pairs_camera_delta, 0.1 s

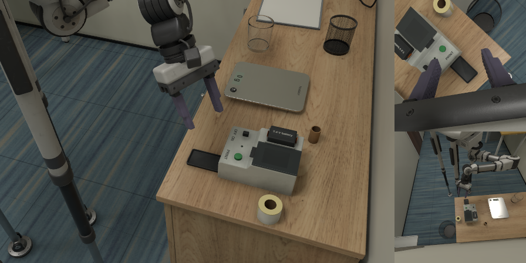R 12 -34 775, 34 85 41, -80 49 -35, 60. Camera 1534, 0 -69 -72

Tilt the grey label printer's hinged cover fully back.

position x=+22 y=+6 z=+15 rotation rx=-1.0 ry=-7.3 rz=-5.4 grip=-4
